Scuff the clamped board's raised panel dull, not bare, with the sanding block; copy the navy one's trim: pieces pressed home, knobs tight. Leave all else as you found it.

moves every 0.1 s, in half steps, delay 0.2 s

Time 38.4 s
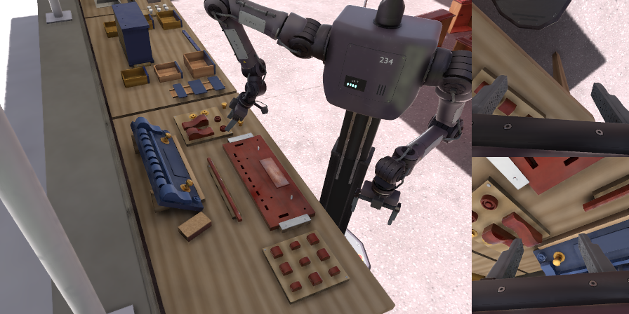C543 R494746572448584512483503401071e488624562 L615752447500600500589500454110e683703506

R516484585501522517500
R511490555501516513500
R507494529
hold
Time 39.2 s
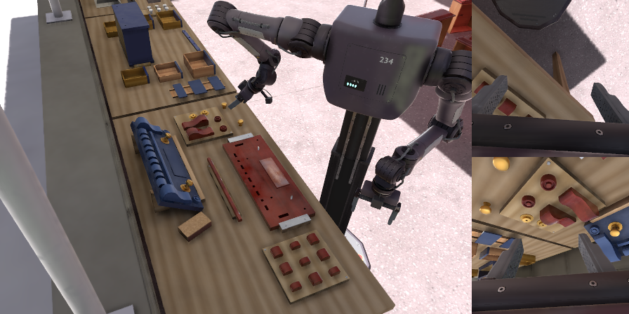C543 R498742596440576525463500407071e490635568 L615752447500600500589500454110e683703506

R488524514499486487500
R476544525498472474500
R466566540501460460500
R458582552502452451500
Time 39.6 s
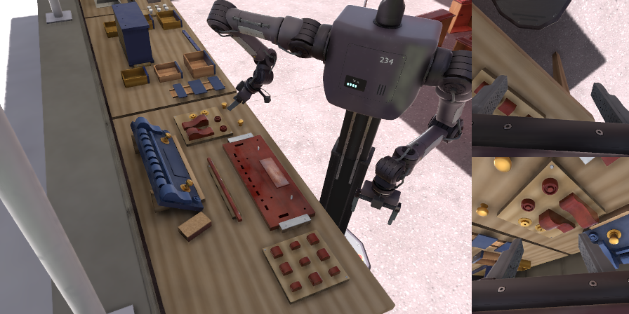C543 R495748599445582517474503403060e489633567 L615752447500600500589500454110e683703506

R456586559502448446500
R458584559501450448500
R462578557500452450500
R470560545501460460500
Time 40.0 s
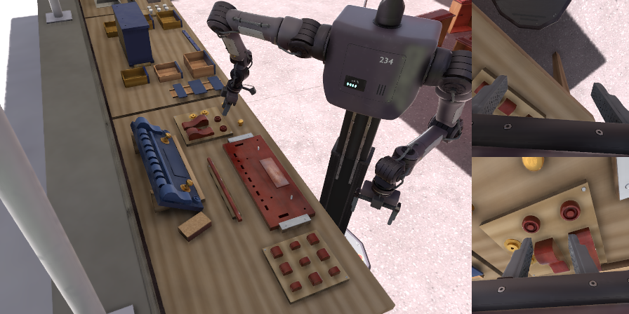C543 R485768612477597503515506401045e490638569 L615752447500600500589500454110e683703506

R480536530502472472500
R490518515501486484500
hold
R500498500500498500500
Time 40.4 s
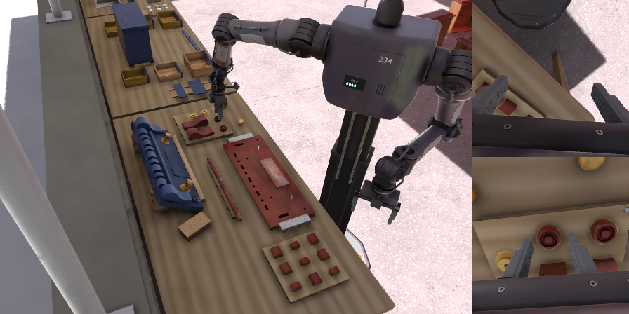C543 R479778619500600500537500407045e494649573 L615752447500600500589500454110e683703507

R501498498
hold
R501504498
R498510499
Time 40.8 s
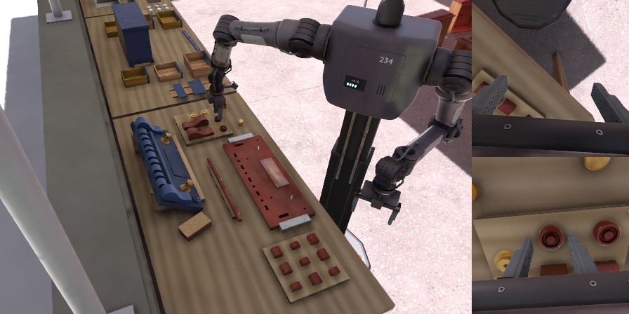C543 R479778619500600500538500407045e494649573 L615752447500600500589500454110e683703507

R501516498
R501518498
R502516501
R502512501
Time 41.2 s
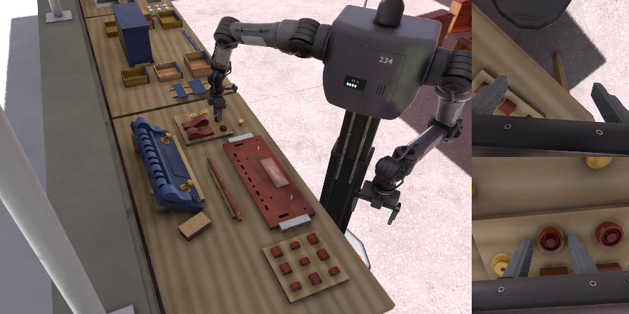C543 R479781619500600500538500407045e495652574 L615752447500600500589500454110e683703507

hold
hold
R503498499
hold
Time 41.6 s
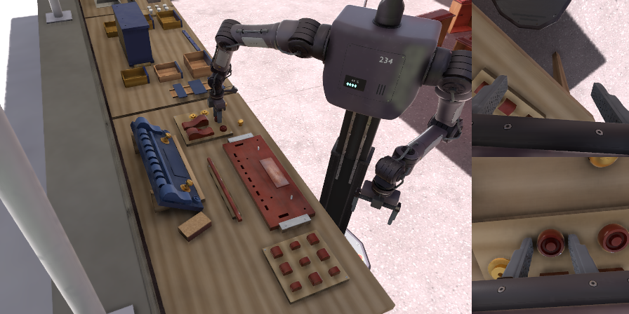C543 R479783619500600500538500407045e496654575 L615752447500600500589500454110e683703507

R503498499500500500460
R500498500500500500460
R500498500500500500460
R503500499
hold
R503498499502500501464
R503494499
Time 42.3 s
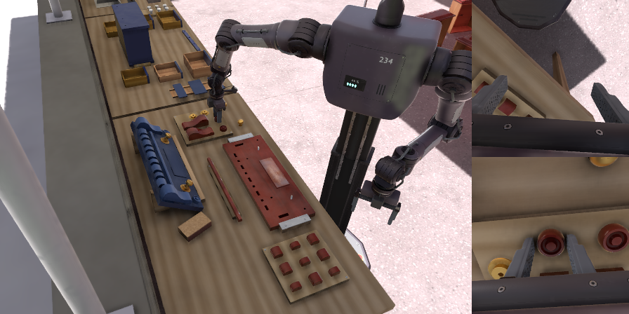C543 R479783619500600500538500407035e496654575 L615752447500600500589500454110e683703507

R503478499
R507460497
R517448485500504500500
R538448468498506499500
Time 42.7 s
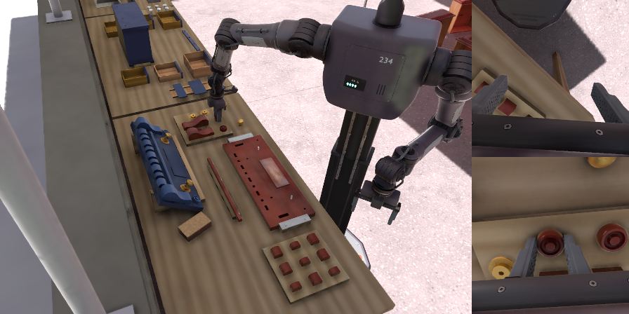C543 R479780619500600501538501407034e494649573 L615752447500600500589500454110e683703507

R568470445498510499500
R592494427500514500500
R603504417500516500500
R604506416500516500500
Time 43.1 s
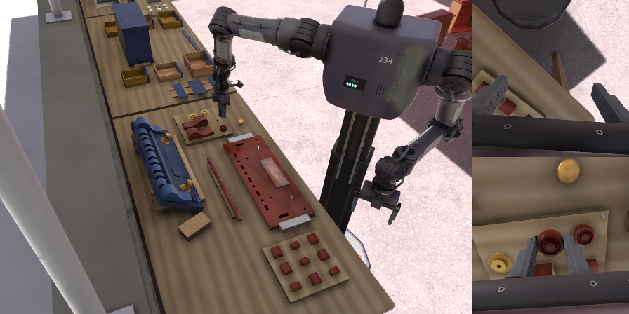C543 R490772610500600500532500405034e490638569 L615752447500600500589500454110e683703507

R603508417498516499500
R599508420498516499500
R592508424500514500500
R578508437500512500500
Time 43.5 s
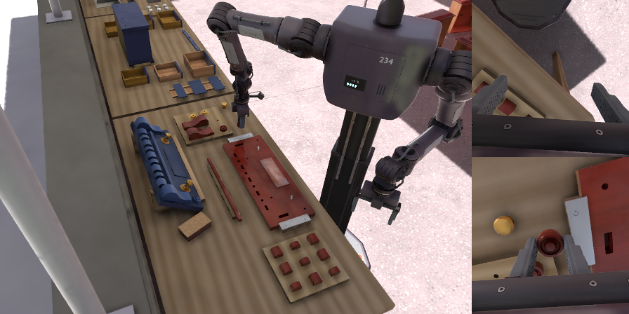C543 R513774592500600500520500402034e490637568 L615752447500600500589500454110e683703506

R549516463
R522520486
R507514497
R503504499500502500500
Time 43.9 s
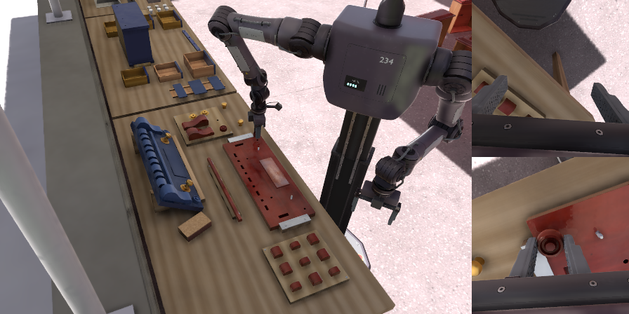C543 R526777580500600500513500401034e491642570 L615752447500600500589500454110e683703506

hold
hold
hold
hold
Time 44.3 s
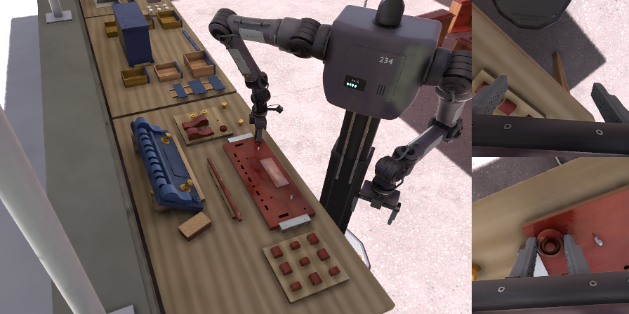C543 R527778580500600500512500401034e491642570 L615752447500600500589500454110e683703506

hold
R499510502
R498520503
R502518501
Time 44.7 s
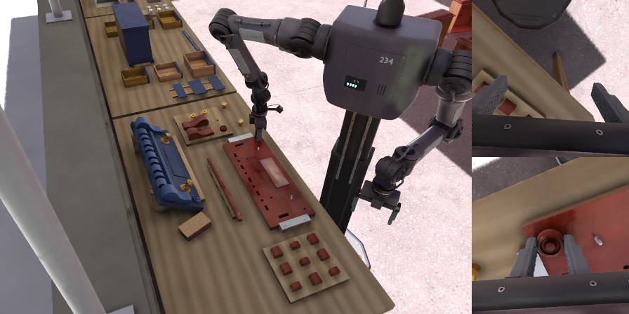C543 R527779580500600501512501401034e491643570 L615752447500600500589500454110e683703506

R504510501
hold
hold
hold
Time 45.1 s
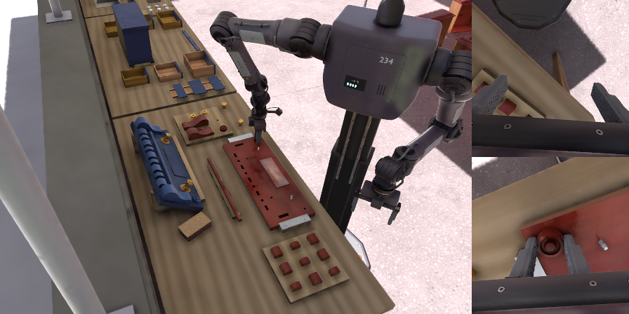C543 R526782580500600500512500401034e492645571 L615752447500600500589500454110e683703506

hold
R503506499
R502510501
R502514501
R502518501
hold
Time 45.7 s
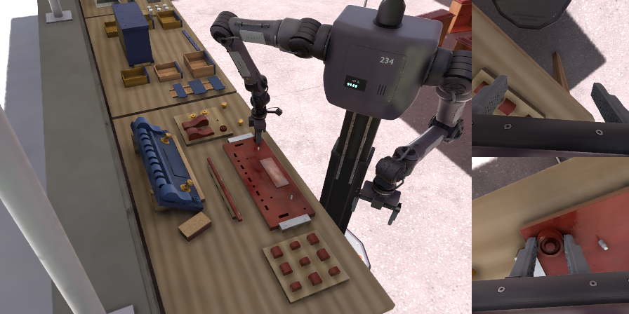C543 R526782580500600500512500401034e492645571 L615752447500600500589500454110e683703506

hold
R502510501
R502504501
R502500501
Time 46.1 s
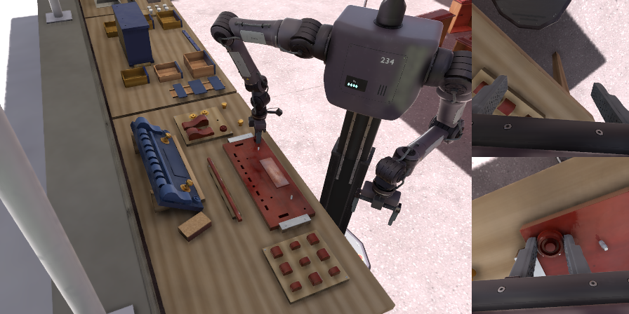C543 R526782580500600500512501401034e492645571 L615753447500600500589500454110e683703506

R502496501
hold
hold
R502496501500500500510
hold
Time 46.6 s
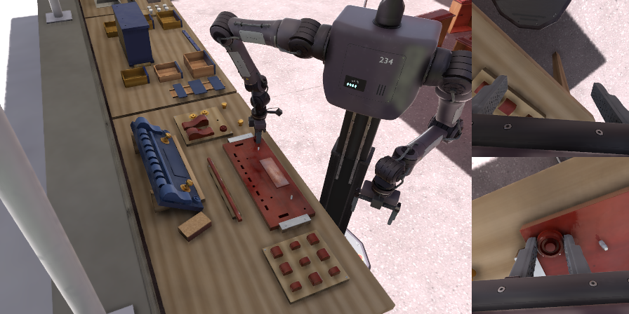C543 R526782580500600500512501401034e492645571 L615752447500600500589500454110e683703506

hold
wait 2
R503496499
R501490498
R500478500
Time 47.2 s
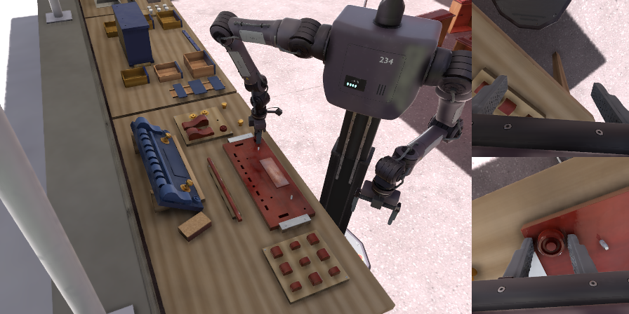C543 R526781580500600501512501401044e492645571 L615752447500600500589500454110e683703506

R483470508500496500500
R452472518500494500500
R422478530500492500500
R401482540500490500500
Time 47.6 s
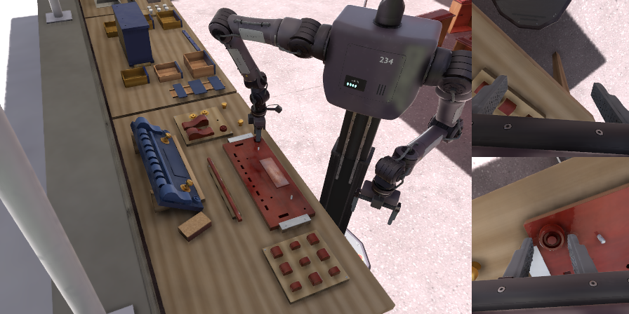C543 R523777581500600501514501401044e490639569 L615752447500600500589500454110e683703506

R391486545500488500500
R390486547500488500500
R388486545499488502500
R389486544499488502500
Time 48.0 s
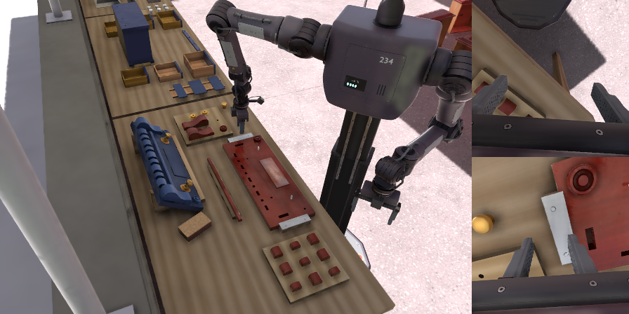C543 R500773590500600501522501402044e489632566 L615752447500600500589500454110e683703506

R391486545500490500500
R391486545500490500500
R397486542500488500500
R408488537500490500500
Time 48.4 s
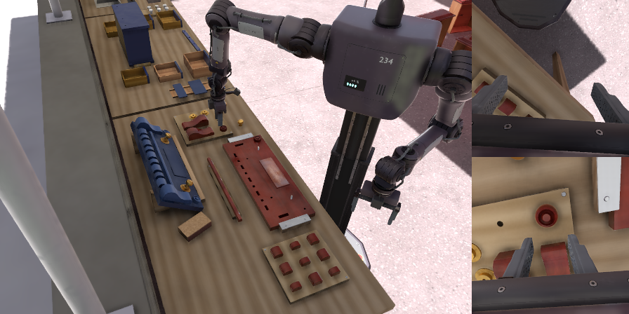C543 R475770601500600500530500405044e489634567 L615752447500600500589500454110e683703507

R428490529501492503500
R452492521501494503500
R475494512
R492496504
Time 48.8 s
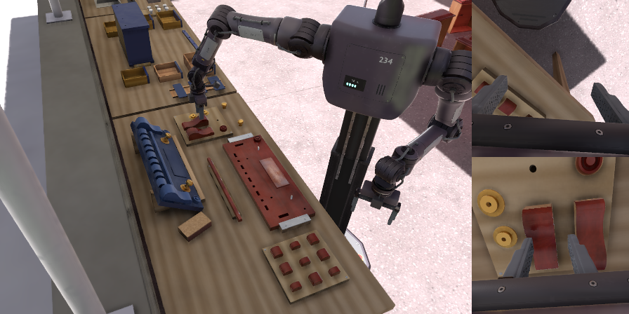C543 R456768608500600500537500407044e490640569 L615752447500600500589500454110e683703507

hold
hold
R501498498500500500510
R498500499
R497510498
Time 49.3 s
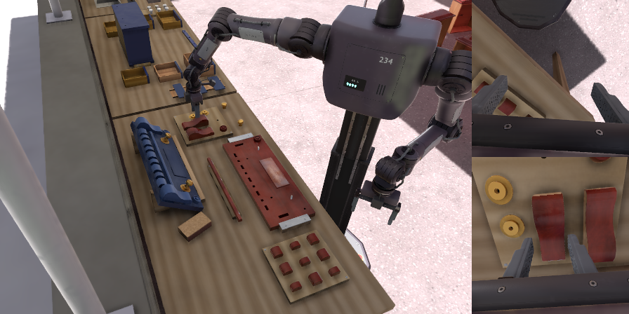C543 R454768609500600500538500407044e490641569 L615752447500600500589500454110e683703507

R499524497
R499534497
R497540498
R498540499
